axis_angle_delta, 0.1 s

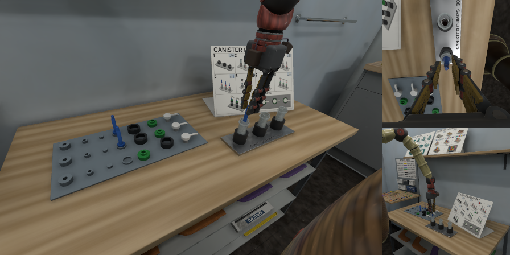R 552 -139 153, 0 0 -100, -98 -19 0, 26. Base. Camera 156 201 397, 76 -29 -57, -32 -95 6

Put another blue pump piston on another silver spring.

position: 0.0 0.4 2.8
base: 0.0 0.0 0.0
